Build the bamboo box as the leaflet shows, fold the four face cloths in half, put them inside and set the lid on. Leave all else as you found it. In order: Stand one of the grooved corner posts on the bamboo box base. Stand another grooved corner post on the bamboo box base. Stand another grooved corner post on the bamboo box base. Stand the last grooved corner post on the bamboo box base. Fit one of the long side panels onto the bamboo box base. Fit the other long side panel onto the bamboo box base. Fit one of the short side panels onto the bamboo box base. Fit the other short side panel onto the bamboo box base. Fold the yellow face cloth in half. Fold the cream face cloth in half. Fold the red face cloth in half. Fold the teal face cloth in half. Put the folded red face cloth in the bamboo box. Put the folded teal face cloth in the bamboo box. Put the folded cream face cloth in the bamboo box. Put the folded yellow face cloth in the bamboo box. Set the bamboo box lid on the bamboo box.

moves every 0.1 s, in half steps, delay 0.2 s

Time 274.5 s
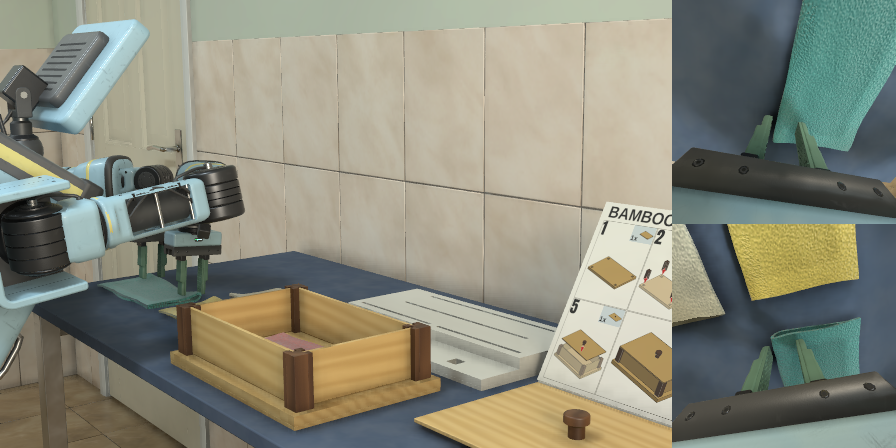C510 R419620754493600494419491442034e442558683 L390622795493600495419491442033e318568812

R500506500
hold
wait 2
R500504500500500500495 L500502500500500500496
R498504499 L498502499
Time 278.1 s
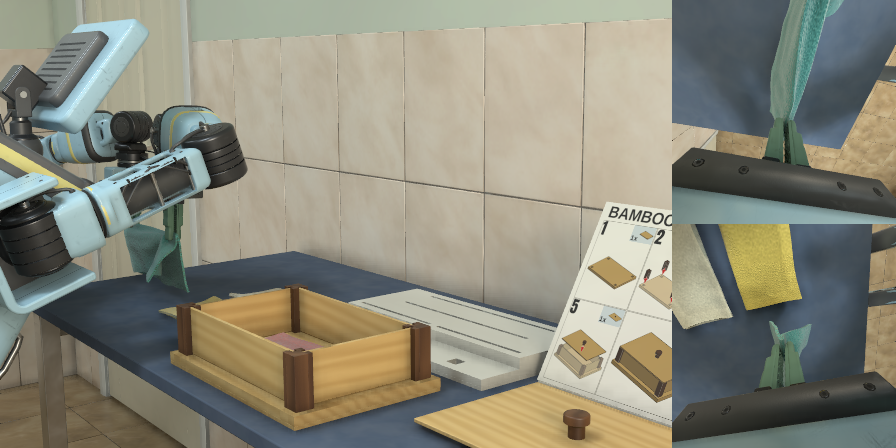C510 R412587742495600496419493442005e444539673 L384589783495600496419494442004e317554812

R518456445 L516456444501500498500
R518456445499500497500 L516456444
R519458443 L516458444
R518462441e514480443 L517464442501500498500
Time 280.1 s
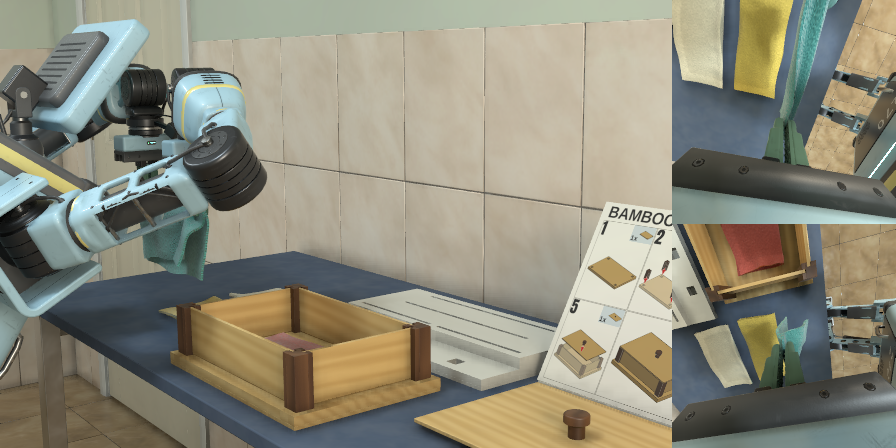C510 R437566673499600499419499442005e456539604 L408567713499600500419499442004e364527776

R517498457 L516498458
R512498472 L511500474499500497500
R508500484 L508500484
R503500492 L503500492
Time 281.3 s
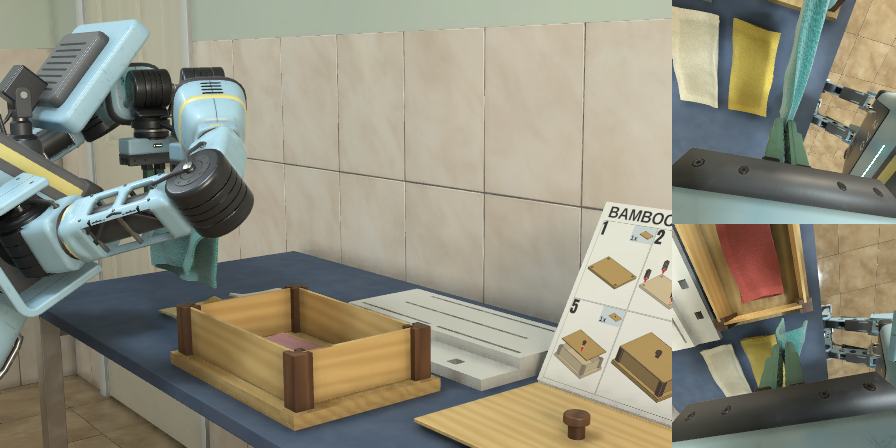C510 R442566658500600499419500442005e453545590 L413567699500600500419500442004e372526763

hold
hold
hold
hold
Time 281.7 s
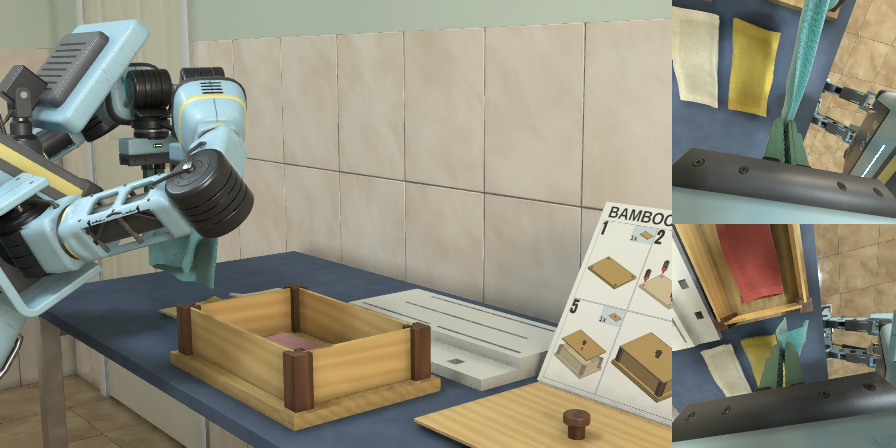C510 R442565658500600499419500442005e453545590 L413567699500600500419500442004e372526763

hold
hold
hold
hold
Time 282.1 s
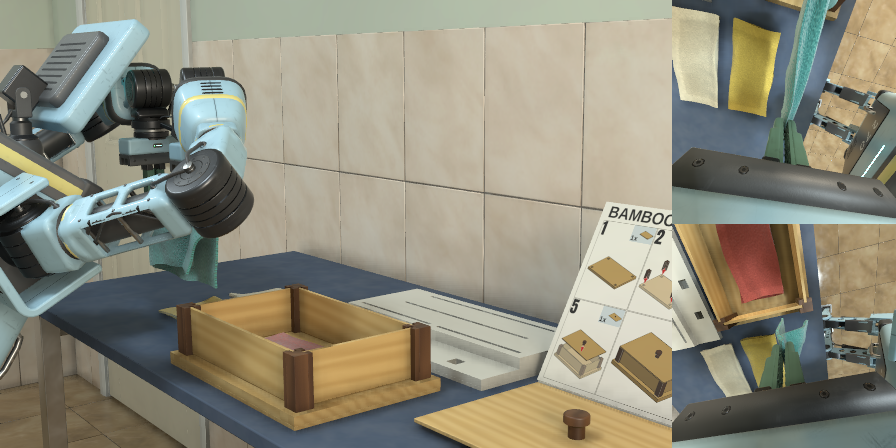C510 R442565658500600499419500442005e453545590 L413567699500600500419500442004e372526763

hold
hold
hold
hold
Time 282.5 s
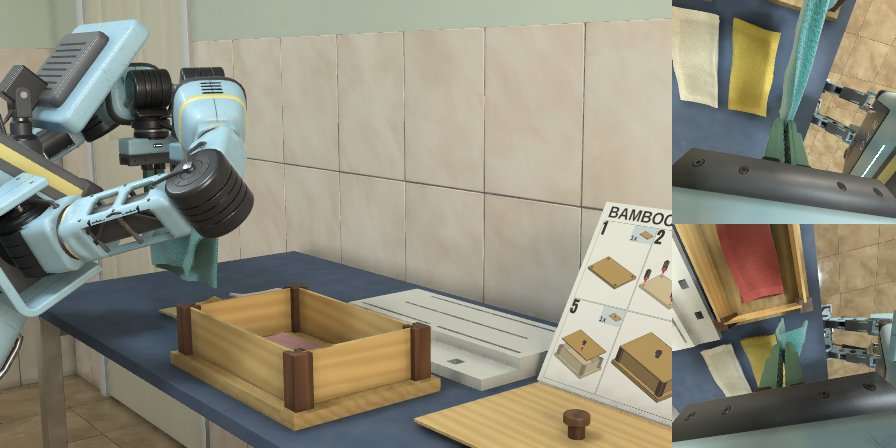C510 R442565658500600499419500442005e453545590 L413567699500600500419500442004e372526763

hold
hold
hold
hold
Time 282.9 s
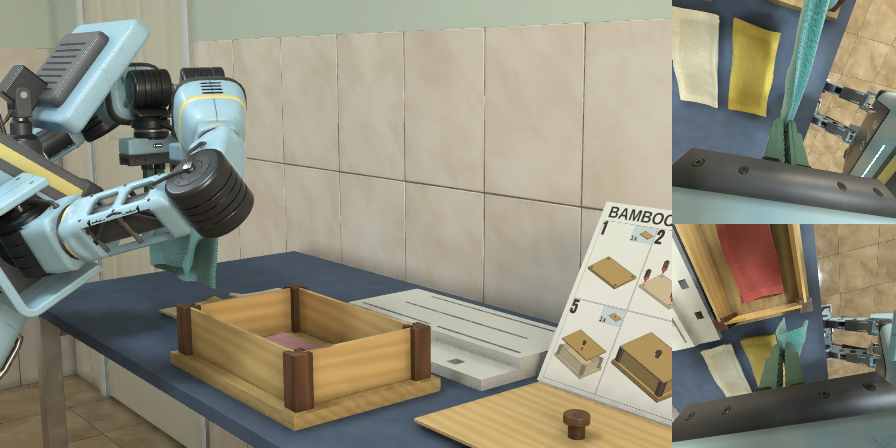C510 R442566658500600499419500442005e453545590 L413567699500600500419500442004e372526763

hold
hold
hold
hold
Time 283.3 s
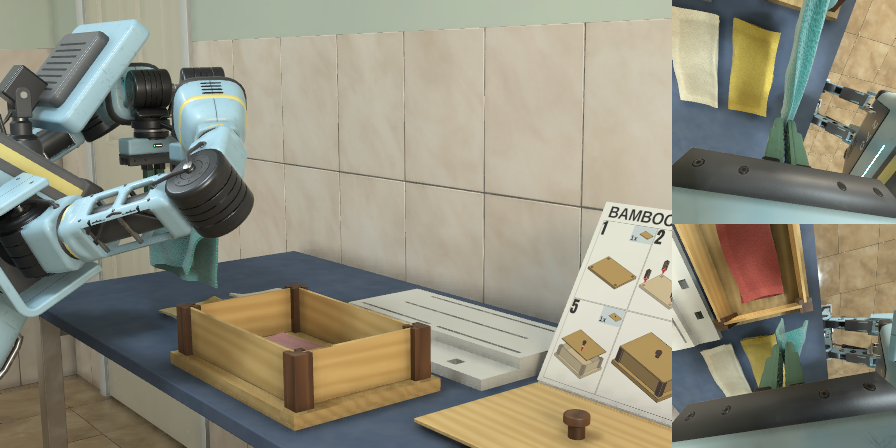C510 R442566658500600499419500442005e453545590 L413567699500600500419500442004e372526763

hold
hold
hold
hold
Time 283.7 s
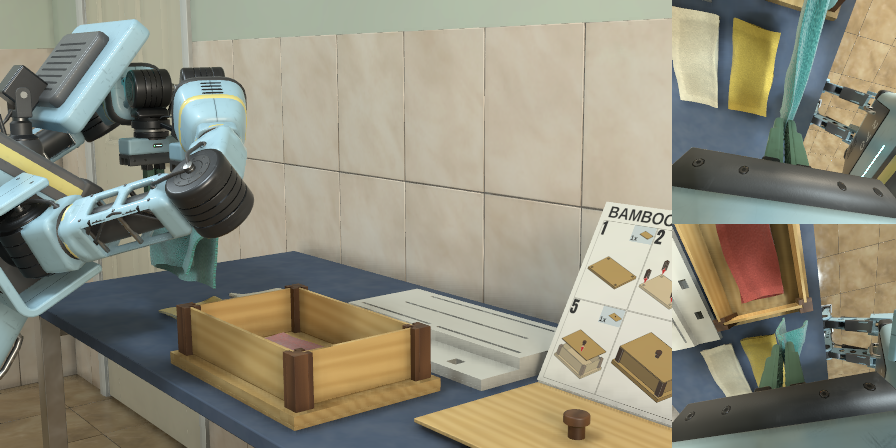C510 R442565658500600499419500442005e453545590 L413567699500600500419500442004e372526763

hold
hold
B500497500
B500493500
B500489500
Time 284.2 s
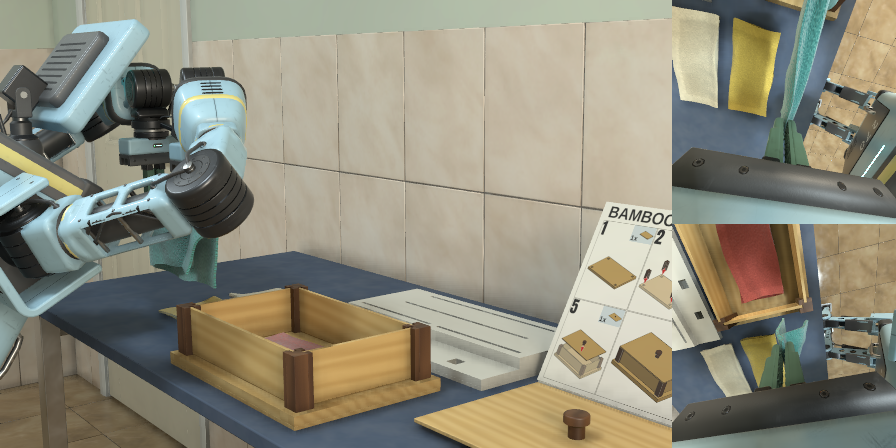C510 R442566658500600499419500442005e453545590 L413567699500600500419500442004e372526763

B500485500
B500481500
B500477499
B500474499
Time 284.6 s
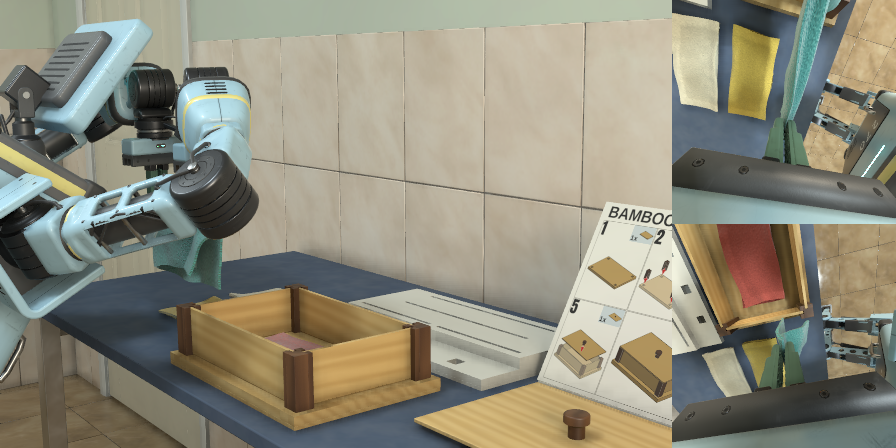C510 R445565654500600499419500442005e455545587 L416567695500600500419500442004e375526759

B500471500
B500469500
B500467499
B500465499
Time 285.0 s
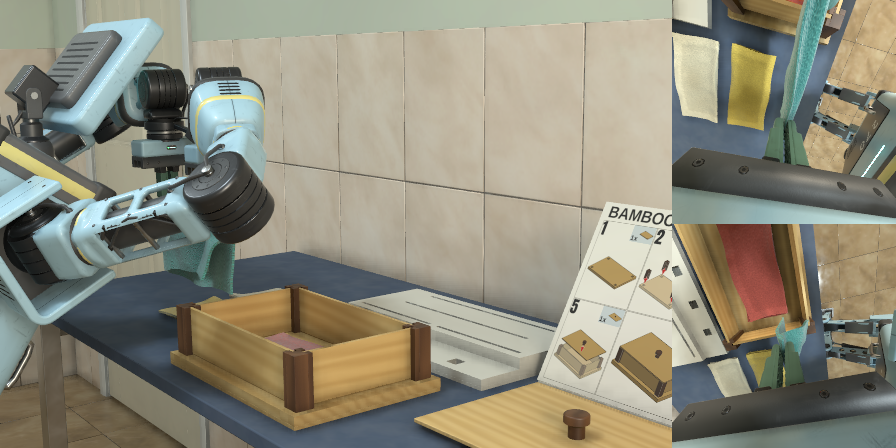C510 R451565645500600499419500442005e462545577 L422567686500600500419500442004e381526750

B500463500
B500463500
B500462499
B500463499
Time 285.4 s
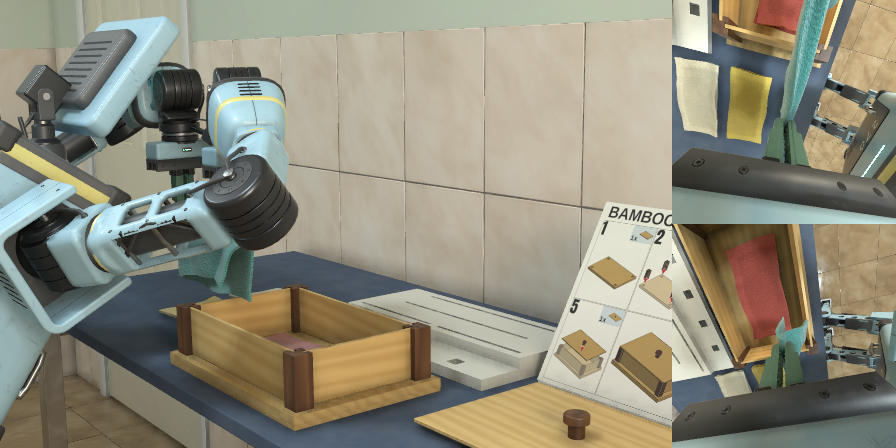C510 R460565632500600499419500442005e470545565 L431567673500600500419500442004e390526738

B500463500
B500464500
B500465499
B500467499
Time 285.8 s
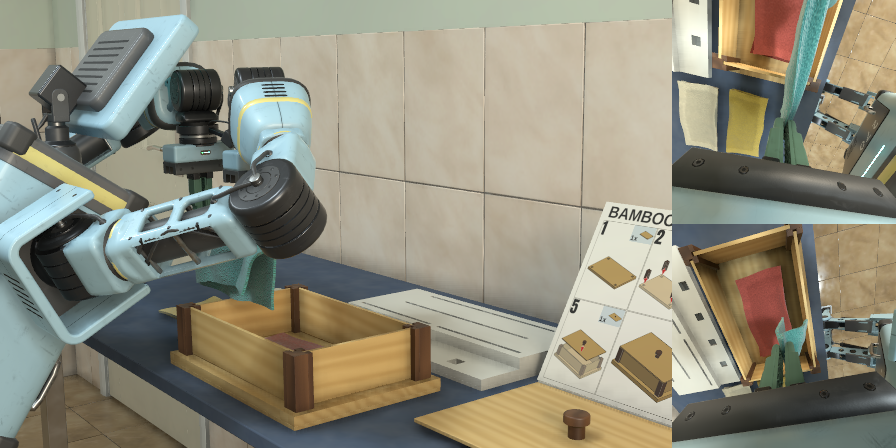C510 R470566619500600499419500442005e480545551 L441567660500600500418500442004e400526724

B500469500
B500473500
B500476500
B500479499
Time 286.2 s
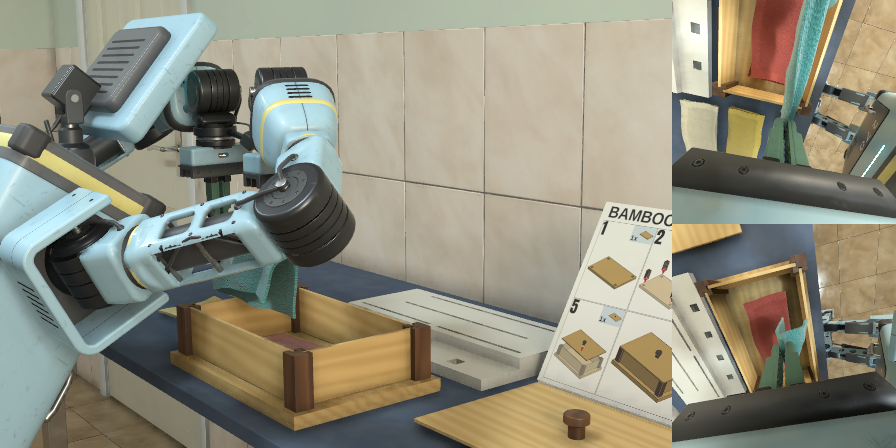C510 R478566606500600499419500442005e488545539 L449567647500600500418500442004e409526712

B500482499
B500486500
B500490500
B500495500
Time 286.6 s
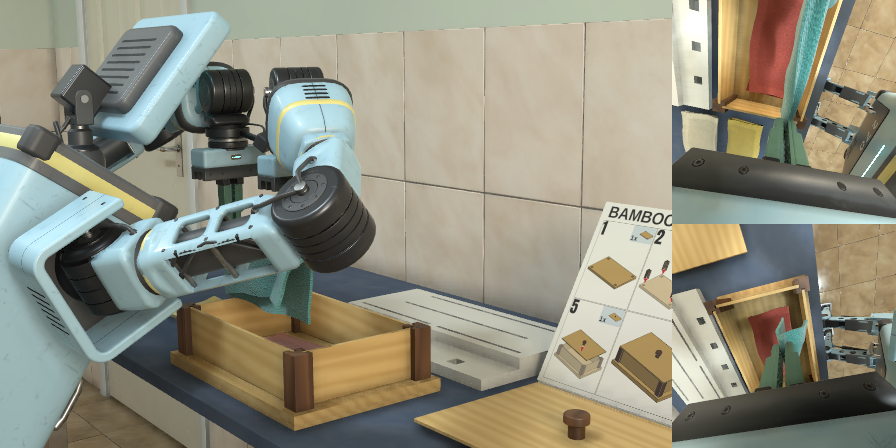C510 R484566598500600499418500442005e493545531 L455567639500600500418500442004e414526704

hold
hold
hold
hold
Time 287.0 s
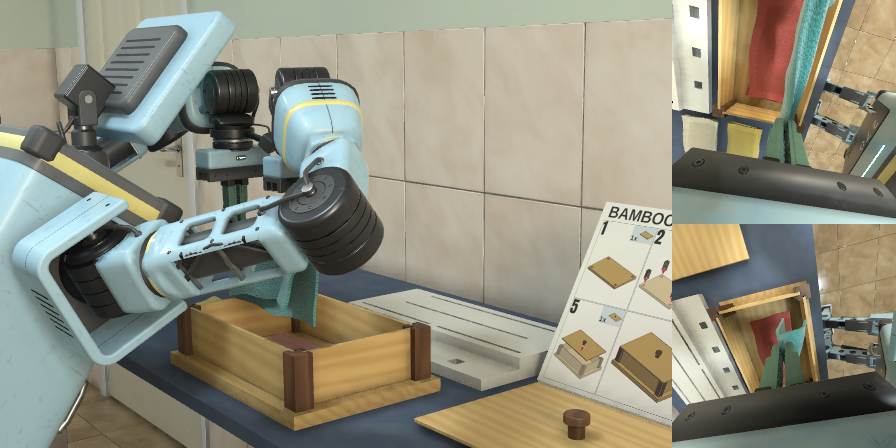C510 R485566596500600499418500442005e495545529 L457567637500600500418500442004e416526702

hold
hold
hold
hold
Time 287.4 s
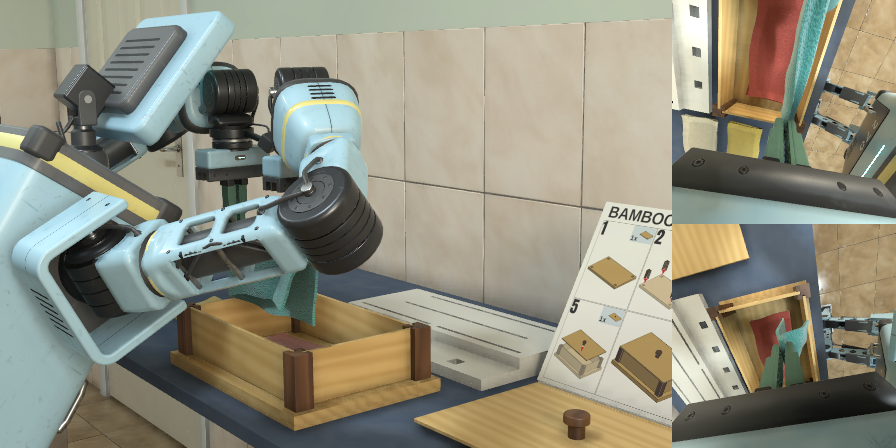C510 R485566596500600499418500442005e495545529 L456567637500600500418500442004e416526702

R500504500 L500504500
R500512500 L500512500
R500522500 L501522503
R499532502 L501532503
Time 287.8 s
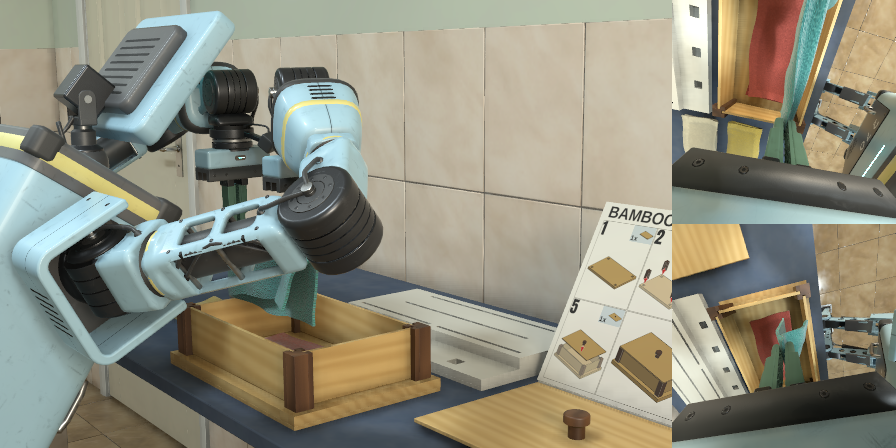C510 R485566596500600499418500442005e495545529 L456567637500600500418500442004e416526702

R499544502 L501546503
R499554502 L498554503
R495558497 L494558499
R492556495 L492556495e505518508
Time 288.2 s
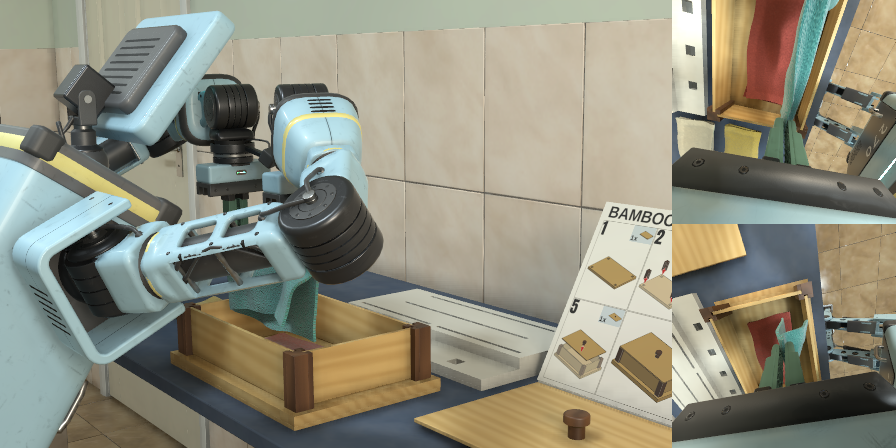C510 R485573597500600499418500442005e495548527 L456575638500600500418500442004e417529704

R497554498 L498554499
R507550504 L507548507
R521544515e503510502 L522544518
R532540524 L532540524
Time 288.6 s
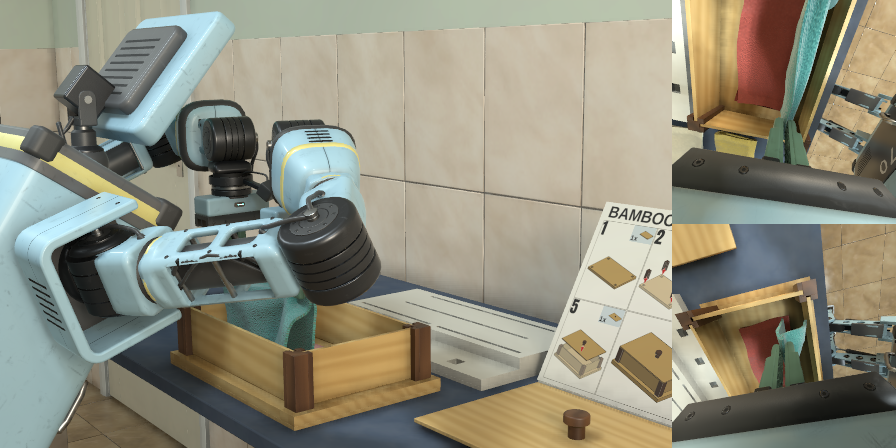C510 R484585596500600499418500442005e495554524 L455587637500600500418500442004e419534706

R536538525 L536538525
R536538525 L538538526
R536538525 L537536528
R535538527 L537536528
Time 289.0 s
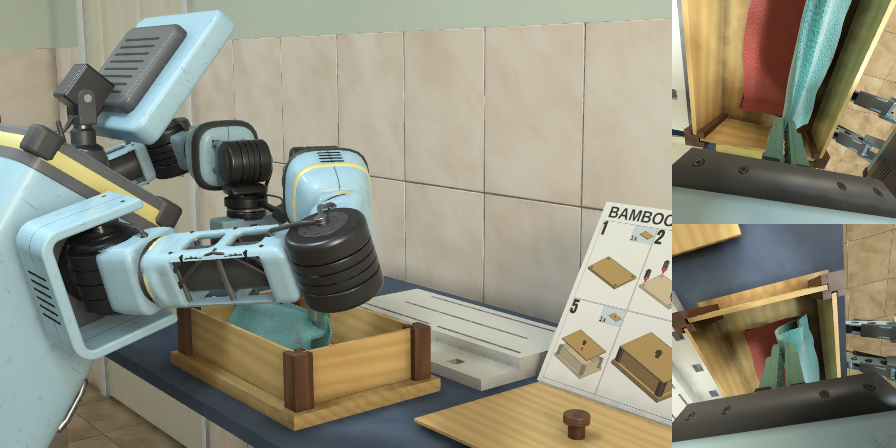C510 R490595601500600499418499442005e496556526 L461596642500600500418500442004e420540707

R535538527 L537538528
R536538525 L535538527e503518502
R536538525e510506522 L536538525
R535536524 L536534525
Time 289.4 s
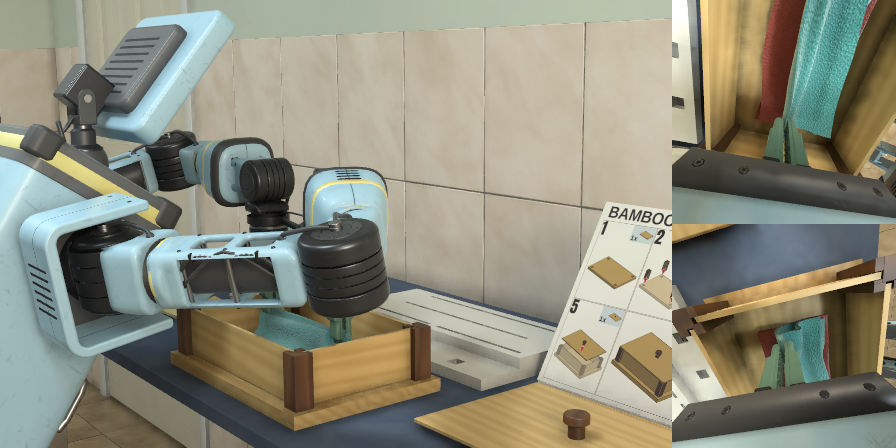C510 R498603606500600499418499442005e499559531 L470605648500600500418500442004e422547709

R530530521 L531530522
R523526516 L523526516
R516516512 L514516511
R510510506 L509508508
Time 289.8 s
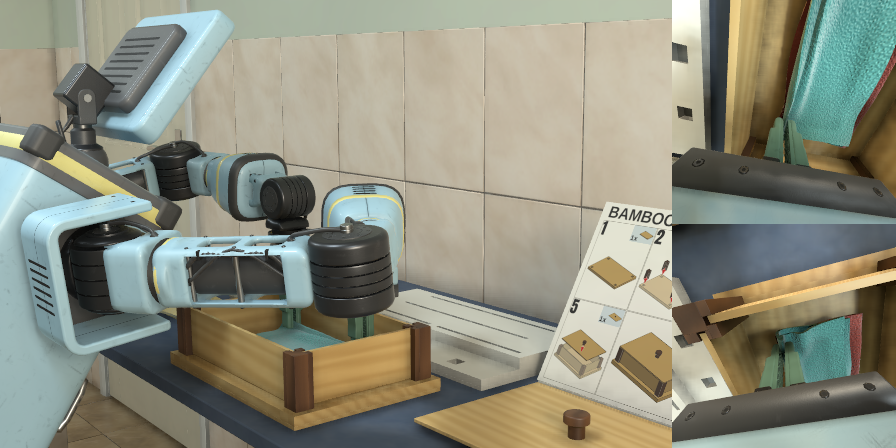C510 R505611612500600499418499442005e501561535 L477612653500600500418500442004e423551708

R505506503 L505504503
hold
hold
hold
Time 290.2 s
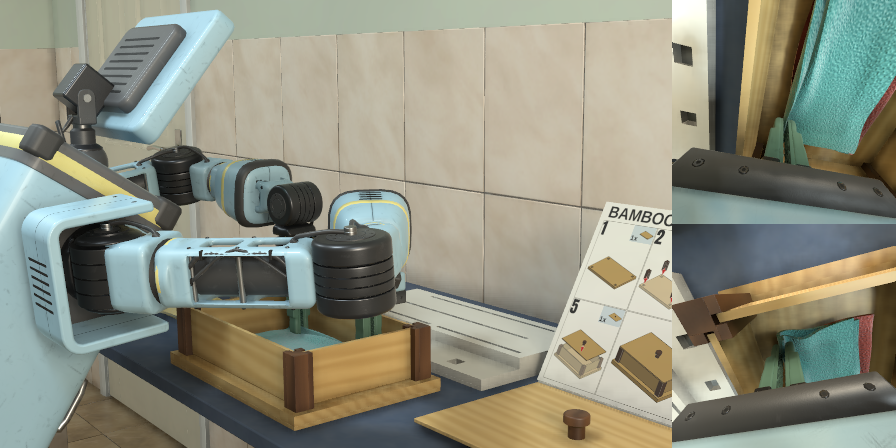C510 R508613613500600499418500442005e502562537 L479615654500600500418500442004e423553708

R501502498500500500516 L502502501500500500518
hold
L500500500
hold
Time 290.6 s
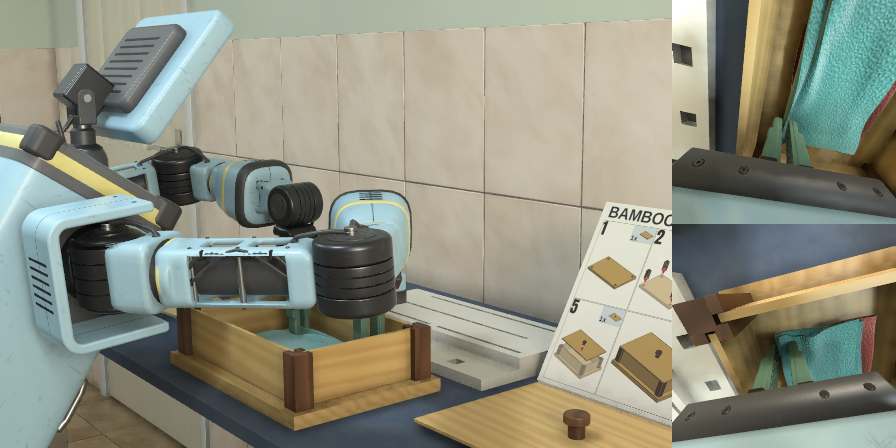C510 R508613613500600499418500442021e502562537 L479615655500600500418500442015e423553708

hold
hold
R500494500 L500494500
R500484500500500500503 L502484501500500500503
R501468503 L502468501
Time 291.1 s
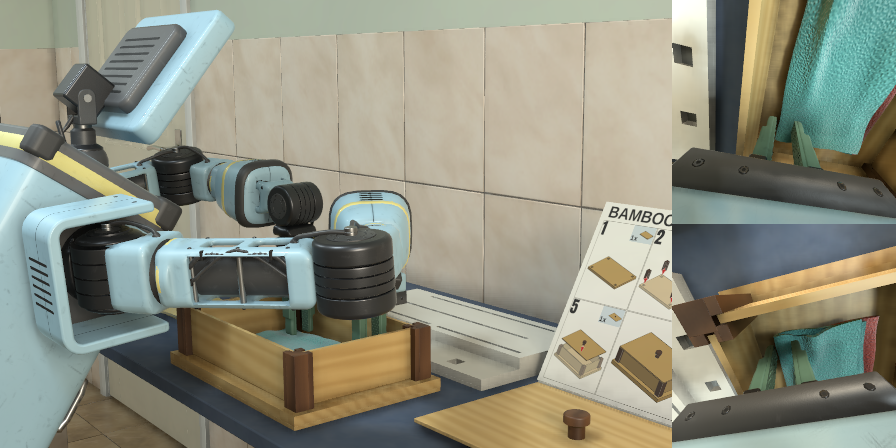C510 R508613613500600499418500442021e502562537 L479615655500600500418500442022e423553708

R502452504501500498509 L502452501501500498507
R502434504 L503434502
R501422506501500498503 L501424506501500498503e492458495
R492432524501500498500e505466526 L490432524501500498500e480458513
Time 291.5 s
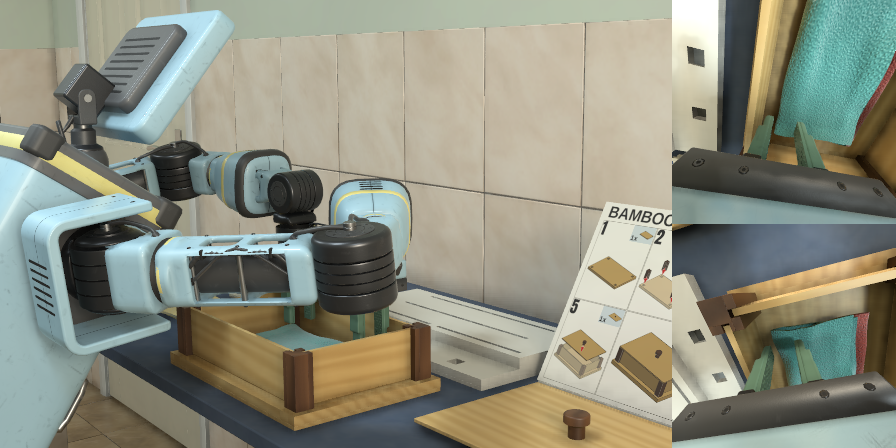C510 R508607614500600500418500442030e502560538 L480608655501600500418501442030e423550708

R482450548501500498500 L480450547501500498500
R474474569501500498500 L473474566501500498500
R469494577501500498500 L469494577501500498500
R468502579501500498500 L468500579e449498563
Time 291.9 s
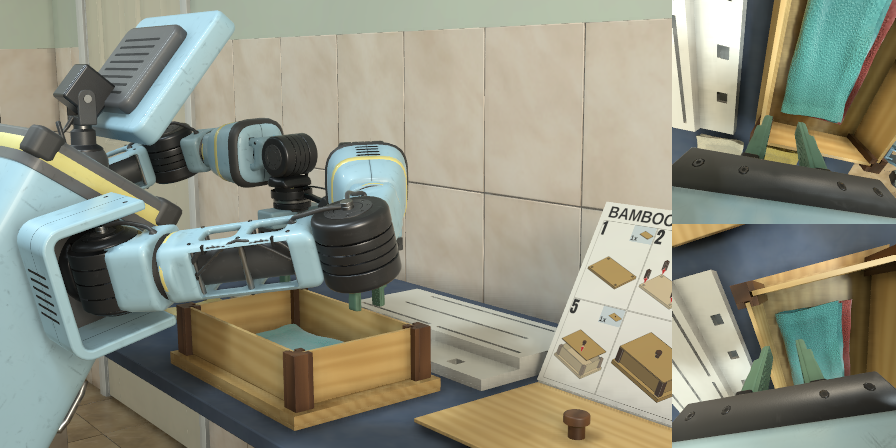C510 R506592619502600501418502442033e503554543 L478594660502600501418502442033e419542711

R468502579501500498500 L468500579501500498500
R467502580501500498500e502486577 L465500579
R467502580 L467502580
R468500579502500497500 L468500579503500499500
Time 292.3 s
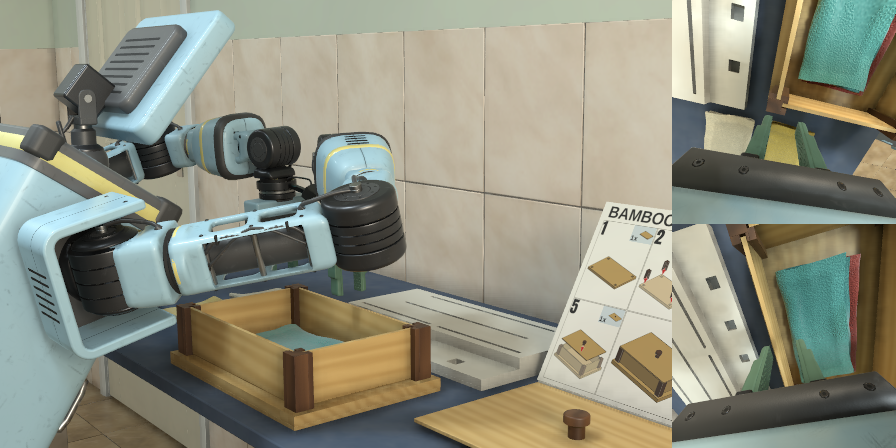C510 R500591636503600501418503442033e505551560 L471593677504600502418504442033e408541724

R468500579504500498503 L468500579503500499503e443498542
R466502578 L468502579501500498500
R468502579501500498500 L468500579501500498500
R468502579 L468502579501500498500
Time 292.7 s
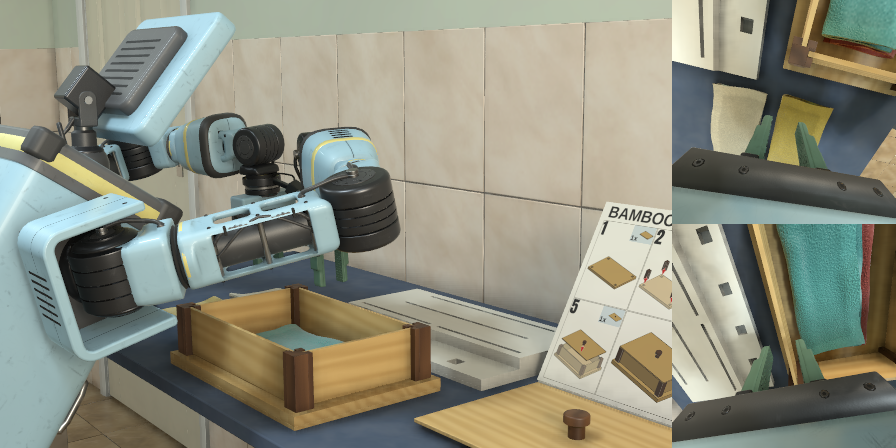C510 R492592654504600502418505442036e504549578 L464593695504600503418505443036e396543735

R467500580502500497500 L468500579501500498500
R467502580 L468500579e441506527
R468502579 L466500578503500499500
R469502577503500499500 L468500579
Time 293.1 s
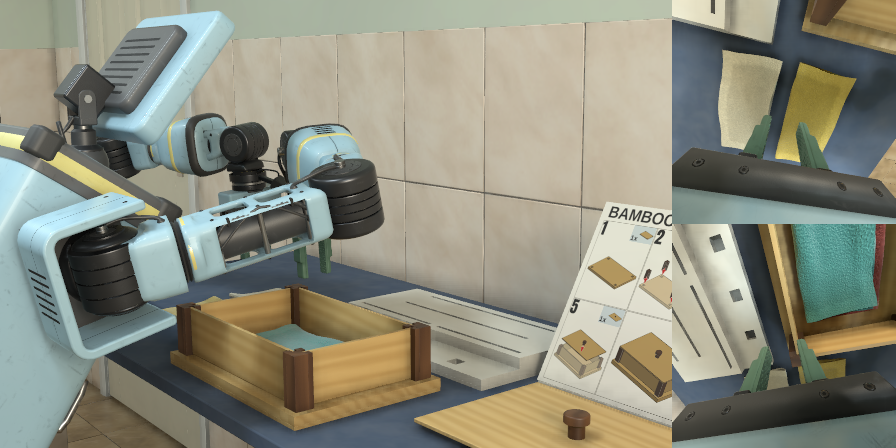C510 R485592671506600503418506443036e499548595 L457593712506600503418507443036e383546743

R468502579504498498500 L468502579501500498500
R468514574 L470514575
R472532568501500498500 L472532568501500498500e457516513
R482554552 L482554552
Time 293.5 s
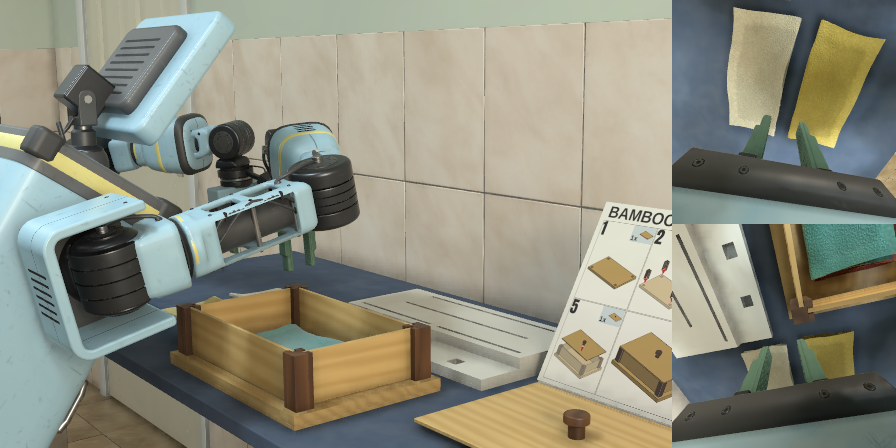C510 R478592689507600504419508442036e490548612 L449593730507600504418508443036e371548748

R488568535 L490568536
R492566524 L494566525
R495552520 L495552520
R494534513 L496534514
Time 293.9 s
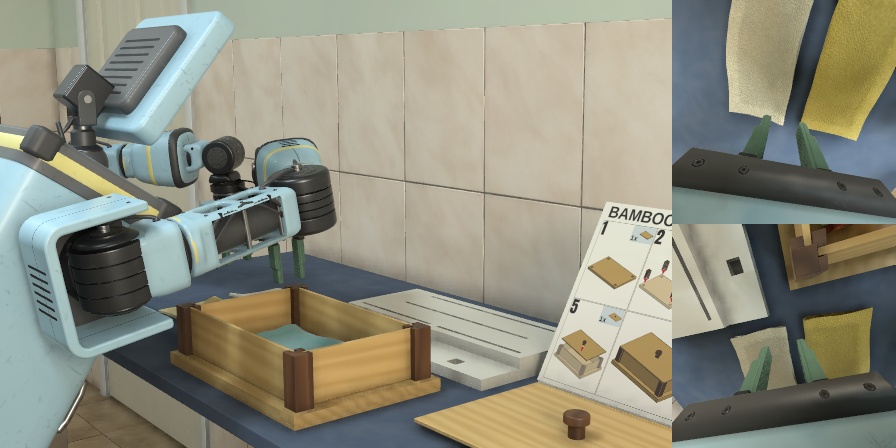C510 R473603700507600504419508442036e483554623 L445604742507600505418509443036e364554750

R497520508 L497520508
R499510502 L501508503
R500504500
hold
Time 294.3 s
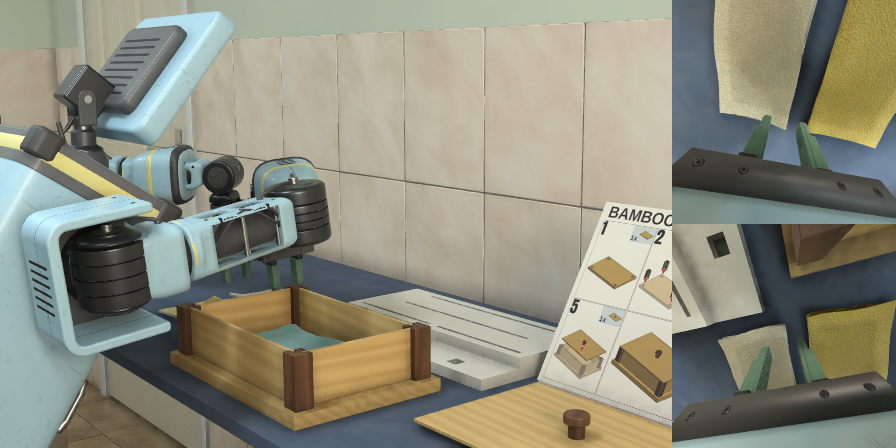C510 R472611704507600504419508442036e481558625 L444612745508600505418509443036e363558751

L498500499
R500504500500500500497 L500506500500500500497
R507528500 L506530501
R513552501 L511554502e514516500
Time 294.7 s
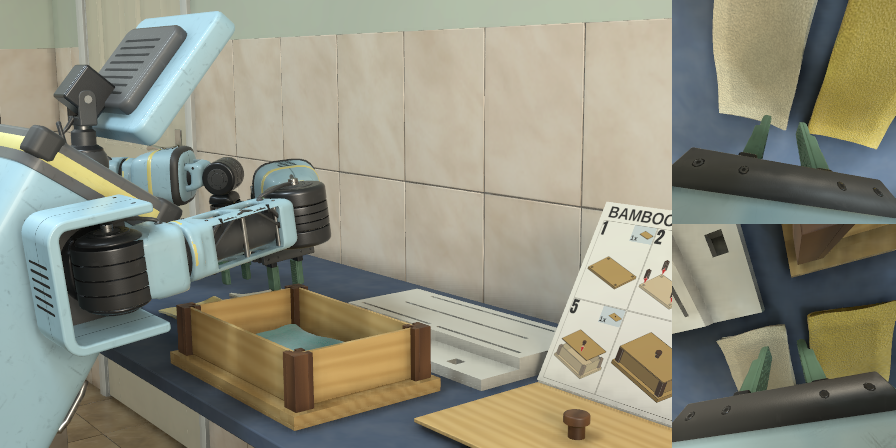C510 R472612704507600504419508442036e481559625 L444613745508600505418509443036e363558751

R511546502e502520501 L508548503
R504528500e500506500 L503528502
R500512500 L500514500
R498510499 L501510498
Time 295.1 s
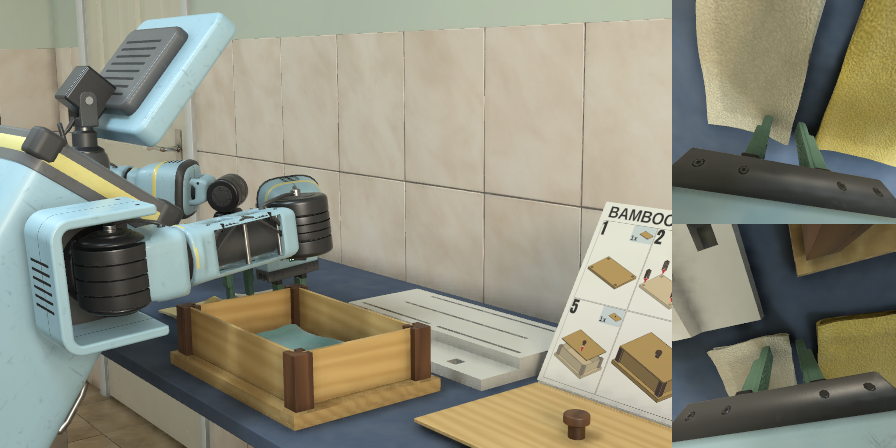C510 R474621704507600504419508443033e482563625 L445622745507600505418509443033e364560751

L500506500
R500504500
hold
hold
hold
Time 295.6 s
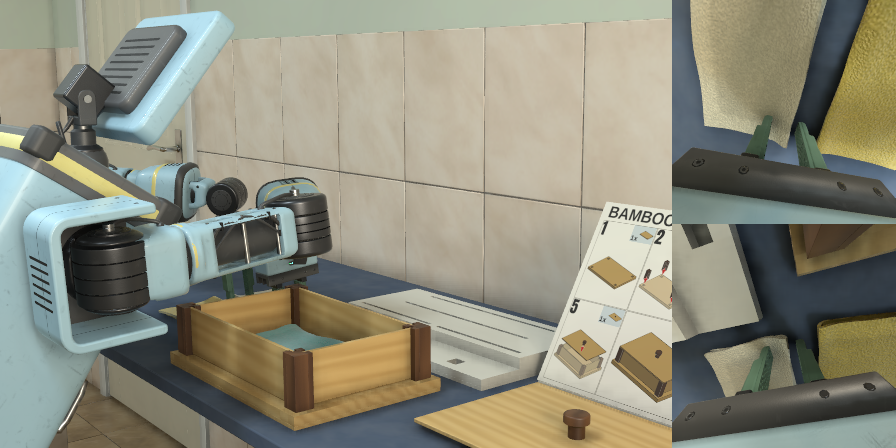C510 R474622704508600505419509443034e482563625 L445623745508600505418509443033e364561751

R500502500500500500495 L500502500500500500496
R502502501 L502502501
R503504502499500502491 L502504501499500502495
R503504502 L503502502
R502502504499500502494 L503502502499500502494
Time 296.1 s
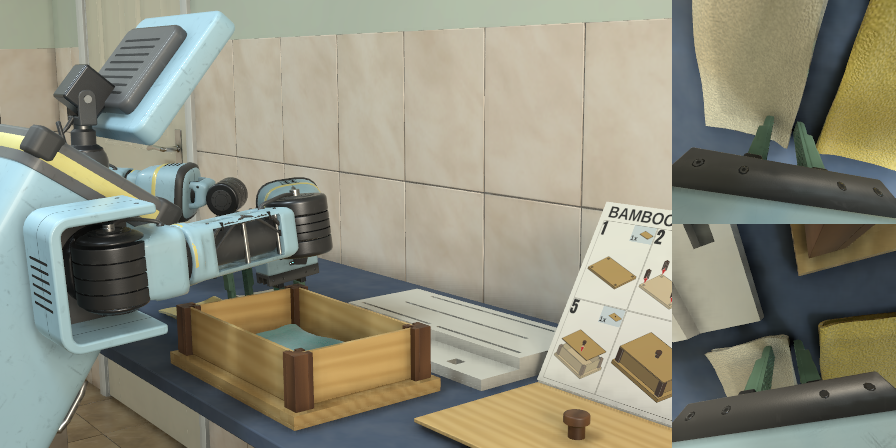C510 R475622704508600505419509443024e482563625 L446623746508600505419510443025e364561751

R502502504500500500500 L505502503500500500500
R503504502500500500496 L503504502500500500495
R505504503 L505502503
R505504503499500502493 L504502505500500500493
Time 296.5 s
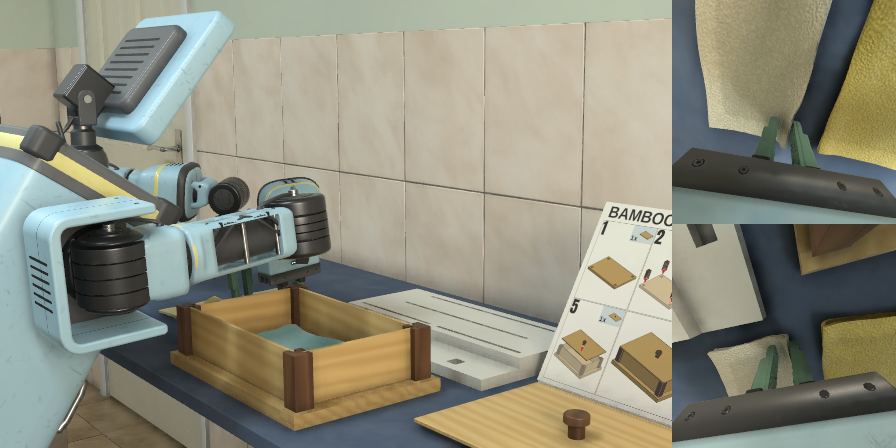C510 R475622705508600505419509443015e481563626 L447623746508600505419510443015e365561751

R507502507500500500493 L507502507500500500493
R512504507 L511504509
R510504506 L509504508
hold
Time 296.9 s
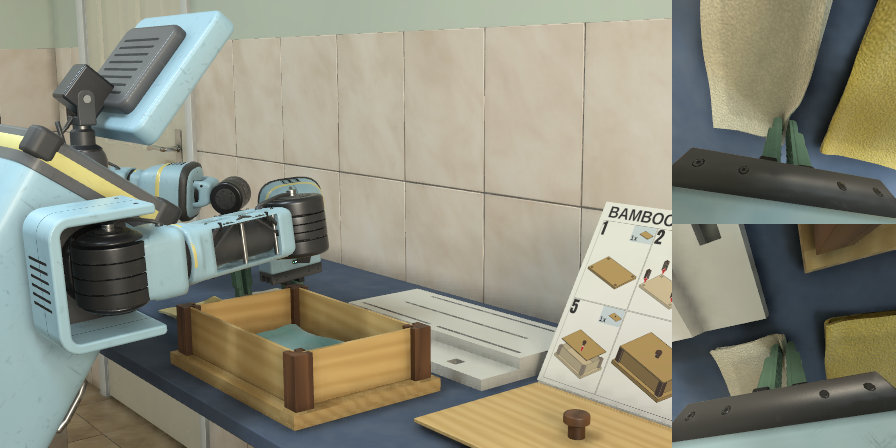C510 R476621705507600505419509443008e480563626 L447623747508600505418509443008e366561751

hold
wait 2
R504498500 L502498501
R503490502 L502490501
R503476502 L502474501
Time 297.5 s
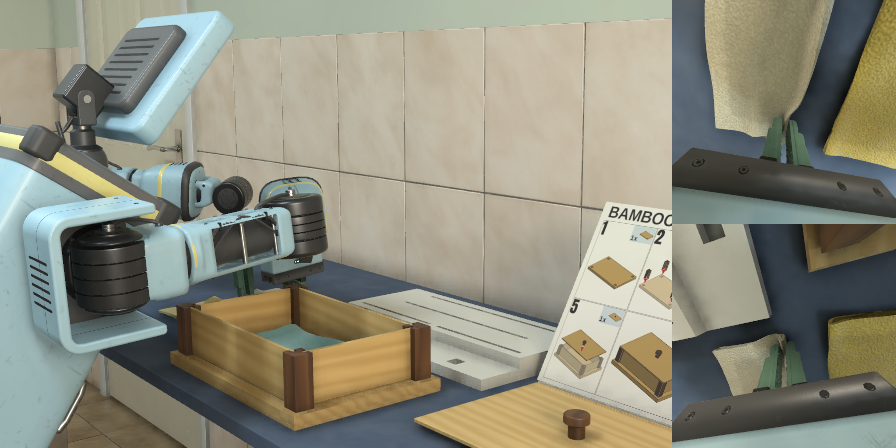C510 R477621706507600505419509443008e480563627 L448623747508600505418509443008e367561751

R502460501499500502500 L502460501499500502500
R501444498 L498444499
R498432496 L498432496
R497426493 L494426494
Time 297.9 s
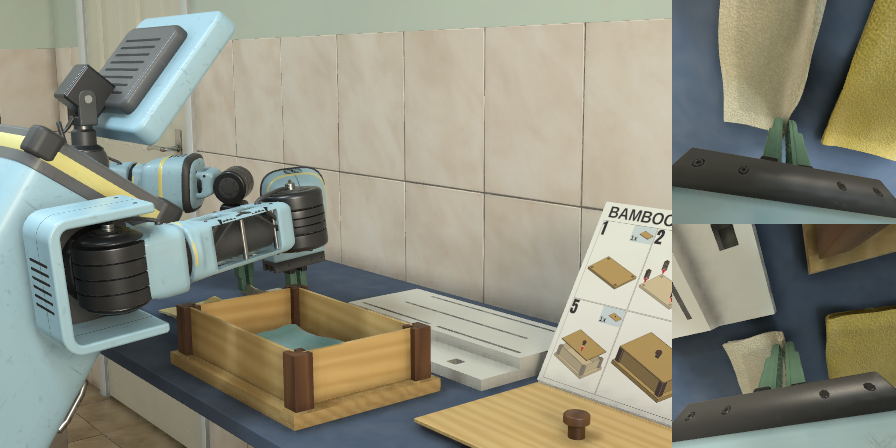C510 R477615706507600504418508443006e480561627 L448616747507600505418508443007e367559751

R495428492499500502500 L495428490499500502500e496466495
R494430487 L492430486e501464494
R493430481 L493430481e501468494
R492432474 L491434473499500502500e501472494
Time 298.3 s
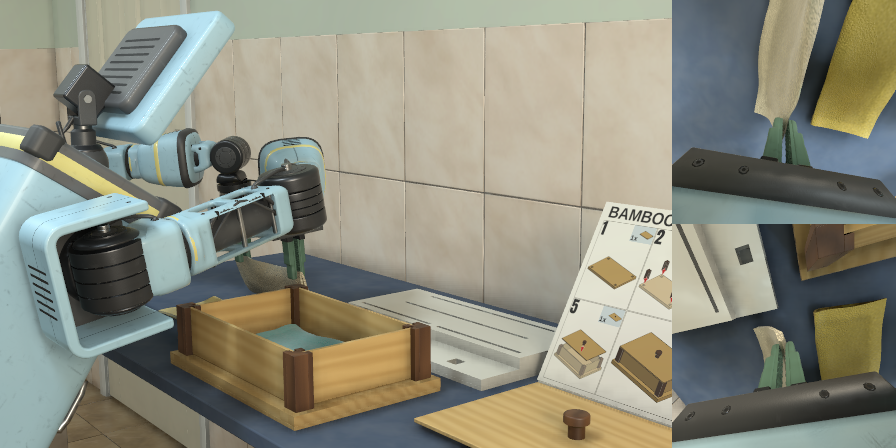C510 R476599705506600504418507443006e479553626 L447600746507600504418508443007e367553750

R491436469497500501500 L491436466e503468492
R489442460 L489440460499500502500
R490442456499500502500 L490444456
R491444454 L491446454499500502500
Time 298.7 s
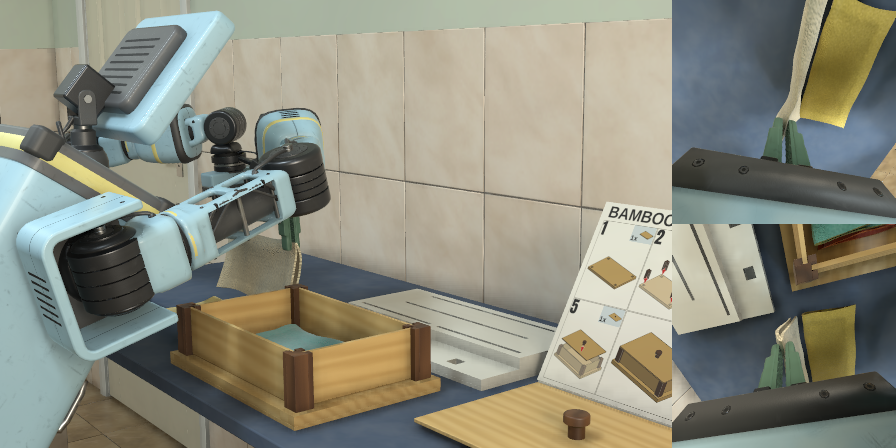C510 R474585698506600503418506442006e481545622 L445586739506600504418507443007e367546748

R491446454499500502500 L489446453
R493448451 L493448451499500502500
R498452447499500502500e516464456 L498452447
R510462443e518460445 L508462441499500502500
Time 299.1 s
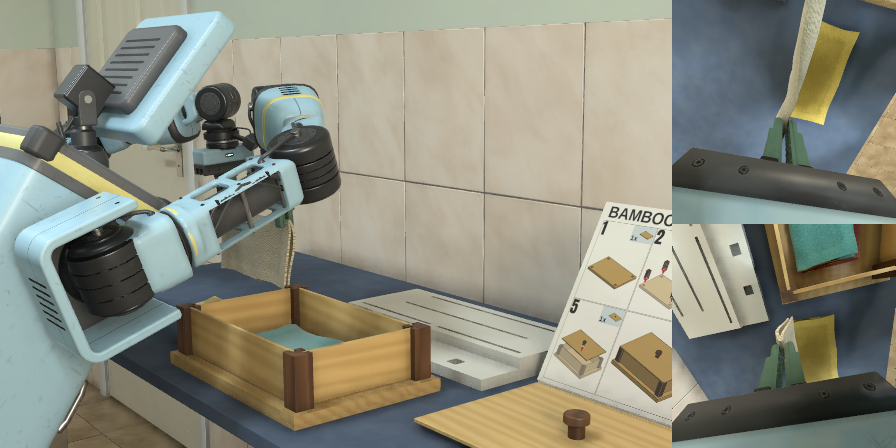C510 R472572688505600503419506442006e485538615 L443574729505600503418506442007e368541746

R520472437499500502500e524474442 L517474438
R527486434498500503500e530492441 L526488436499500502500
R533496436 L533496436499500502500
R535500437 L536500435e547482473
